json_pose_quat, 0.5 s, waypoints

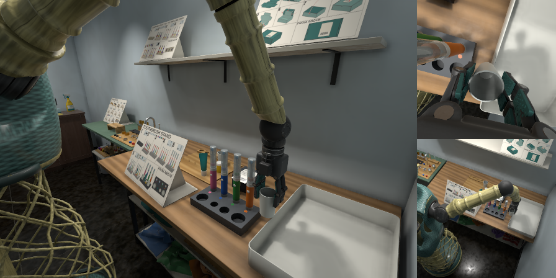R 543 -736 953, 2 1 -100, -7 -100 -1, 54. Base. Camera 6 -945 1335, 72 62 -32, 65 -76 -2
{"arm": {"position": [0.543, -0.736, 0.953], "rotation": [0.003, -0.999, 0.037, -0.008], "gripper": 0.054}, "base": [0.000, 0.000, 0.000]}

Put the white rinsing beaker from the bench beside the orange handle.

{"arm": {"position": [0.503, -0.655, 0.932], "rotation": [0.001, -0.999, 0.037, -0.003], "gripper": 0.044}, "base": [0.000, 0.000, -0.001]}
